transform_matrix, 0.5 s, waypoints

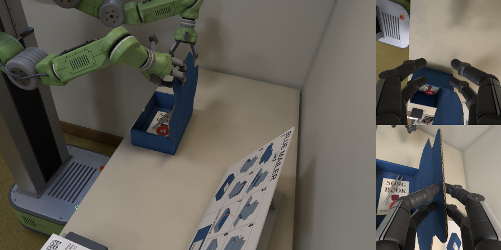R 584 -12 269, 41 64 -65, 85 1 53, 0, tips 18 -3 145, 18 12 147, -18 5 145, -18 -9 147. L 503 290 133, 1 -35 -94, 96 27 -9, 40, tips 18 28 146, 18 -28 146, -18 -28 146, -18 28 147. Base. Camera 822 -787 802, -18 72 -67, 95 30 6
right matrix: -0.348 0.845 0.405 0.584 0.764 0.006 0.645 -0.012 0.543 0.535 -0.648 0.269; gripper: 0.000; thumb: 0.018 -0.003 0.145; index: 0.018 0.012 0.147; middle: -0.018 0.005 0.145; ring: -0.018 -0.009 0.147
left matrix: -0.289 0.957 0.008 0.503 0.898 0.274 -0.346 0.290 -0.333 -0.093 -0.938 0.133; gripper: 0.040; thumb: 0.018 0.028 0.146; index: 0.018 -0.028 0.146; middle: -0.018 -0.028 0.146; ring: -0.018 0.028 0.147
base: 0.000 0.000 0.000

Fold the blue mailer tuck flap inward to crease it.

right matrix: -0.617 0.353 0.703 0.565 0.752 -0.001 0.660 -0.012 0.234 0.936 -0.265 0.248; thumb: 0.018 0.004 0.141; index: 0.018 -0.007 0.138; middle: -0.018 -0.008 0.139; ring: -0.018 0.009 0.139
left matrix: -0.289 0.957 0.008 0.504 0.898 0.274 -0.345 0.290 -0.332 -0.093 -0.939 0.133; ring: -0.018 0.028 0.146
